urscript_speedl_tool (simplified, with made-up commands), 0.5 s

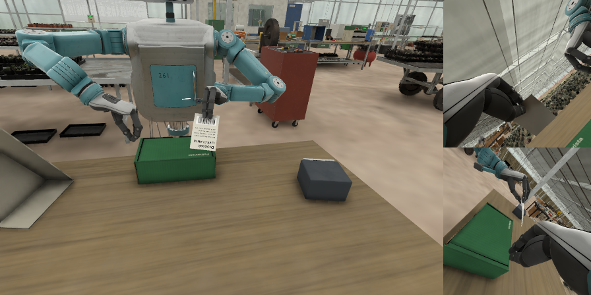R -256 313 607, 17 98 -2, 98 -18 -10, 0, tips 15 43 124, 22 52 126, 4 53 124. L -36 261 657, -12 52 -85, 7 85 52, 0, tips 16 -40 124, 22 -51 125, 4 -50 125. Base. Camera 1287, 2 49 87, 100 -3 0

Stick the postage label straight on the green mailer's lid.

right: speedl(in_tool([0.000, 0.002, 0.001, 0.00, 0.00, 0.00]), a=5)
right: rq_move(255)
right: set_thumb([0.000, 0.000, 0.000])
right: set_index([0.000, 0.000, 0.000])
right: set_middle([0.000, 0.000, 0.000])
left: speedl(in_tool([0.209, 0.046, -0.009, 0.04, -0.42, -0.25]), a=5)
left: rq_move(255)
left: set_thumb([0.000, 0.000, 0.000])
left: set_index([0.000, 0.000, 0.000])
left: set_middle([0.000, 0.000, 0.000])
set_base([0.000, 0.000, 0.000])
